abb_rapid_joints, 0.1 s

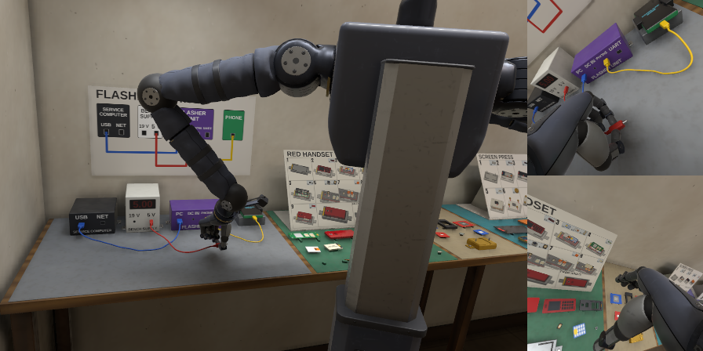R joints 71 44 -77 125 -137 89 -104, 492 -130 1116, 0 0 -100, 100 0 0, 96, tips 15 -12 123, 21 106 124, 4 106 125, -13 107 122, -28 104 102. L joints -17 78 -67 121 -26 -67 141, 178 413 830, 0 0 -100, -75 -66 0, 0, tips 18 -35 106, 18 -57 108, 7 -44 63, -10 -43 56, -22 -41 51. Torso joints 852. Base. Camera -783 142 1341, 95 15 -27, 18 -98 8
T_ROB_R: MoveAbsJ [70.8,44.4,-76.6,125.2,-137.4,89.2,-103.6], vmax, fine, tool0;
T_ROB_R: g_MoveTo 96.0;
T_ROB_R: Set_thumb [14.9,-12.0,123.1];
T_ROB_R: Set_index [21.1,105.6,124.2];
T_ROB_R: Set_middle [3.9,106.3,125.3];
T_ROB_R: Set_ring [-12.5,106.7,121.6];
T_ROB_R: Set_little [-28.2,104.4,102.2];
T_ROB_L: MoveAbsJ [-17.1,78.3,-67.1,120.5,-25.8,-67.2,141.3], vmax, fine, tool0;
T_ROB_L: g_MoveTo 0.4;
T_ROB_L: Set_thumb [17.6,-35.3,106.3];
T_ROB_L: Set_index [18.4,-57.0,107.8];
T_ROB_L: Set_middle [6.6,-44.4,63.0];
T_ROB_L: Set_ring [-9.9,-43.2,56.1];
T_ROB_L: Set_little [-22.2,-41.4,51.2];
Set_torso [851.8];
Set_base [0.0,0.0,0.0];

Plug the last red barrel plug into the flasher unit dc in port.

T_ROB_L: MoveAbsJ [-16.4,77.3,-65.3,120.8,-19.9,-70.2,143.2], vmax, fine, tool0;
T_ROB_L: g_MoveTo 0.0;
T_ROB_L: Set_thumb [19.6,-52.4,96.7];
T_ROB_L: Set_index [21.5,-41.4,97.8];
T_ROB_L: Set_middle [6.6,-44.5,62.9];
T_ROB_L: Set_ring [-10.0,-43.2,56.4];
T_ROB_L: Set_little [-21.9,-41.3,51.0];
